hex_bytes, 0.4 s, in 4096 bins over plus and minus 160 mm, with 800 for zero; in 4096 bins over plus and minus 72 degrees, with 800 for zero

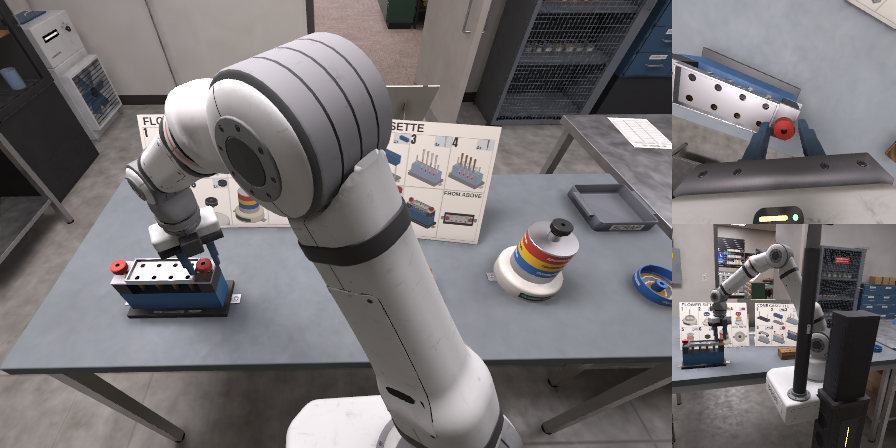R -269 541 392, 0 100 0, 87 0 49, 39. Base. Camera 684, 0 73 68, 100 0 0

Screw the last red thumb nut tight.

802802802800801749D78800800800
